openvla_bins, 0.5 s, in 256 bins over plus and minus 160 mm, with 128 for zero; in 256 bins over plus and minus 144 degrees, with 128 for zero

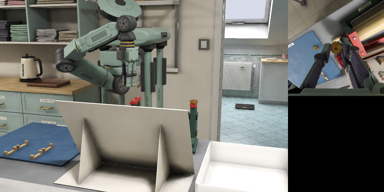R -69 -60 1384, 1 98 22, 69 16 -71, 25. Base. Camera 1358, -1 -98 -22

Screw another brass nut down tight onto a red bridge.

234 133 94 128 91 120 47 128 128 128
